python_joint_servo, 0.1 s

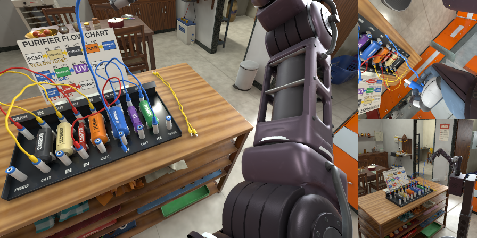R joints 126 62 -81 91 121 -77 -116, 504 -224 547, 92 19 -34, -36 76 -54, 3, tips 14 27 90, 15 48 92, 6 38 53, -9 36 47, -18 35 43. Torso joints 746. Base. Head -41 46. Camera 112 -56 608, 53 -45 -72, -65 -76 0
arm.servo_j([2.191, 1.075, -1.414, 1.581, 2.107, -1.337, -2.023])
arm.gripper.move(0.003)
arm.move_thumb(0.014, 0.027, 0.090)
arm.move_index(0.015, 0.048, 0.092)
arm.move_middle(0.006, 0.038, 0.053)
arm.move_ring(-0.009, 0.036, 0.047)
arm.move_little(-0.018, 0.035, 0.043)
torso.move(0.746)
base.move(0.000, 0.000, 0.000)
head.move(-0.712, 0.798)

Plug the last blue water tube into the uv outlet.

arm.servo_j([2.191, 1.076, -1.414, 1.582, 2.108, -1.337, -2.023])
arm.gripper.move(0.000)
arm.move_thumb(0.018, 0.047, 0.080)
arm.move_index(0.019, 0.028, 0.078)
arm.move_middle(0.006, 0.038, 0.052)
head.move(-0.711, 0.798)
